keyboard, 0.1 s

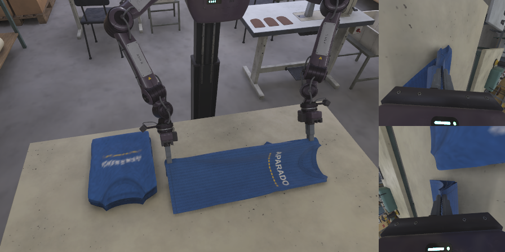R -90 873 624, 11 79 -61, -14 62 78, 3. L 525 871 738, 11 79 -61, 14 -62 -78, 5. Base. Camera 1000, -1 73 68, 100 1 0

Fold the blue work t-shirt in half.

R> x1 L> s1 x1
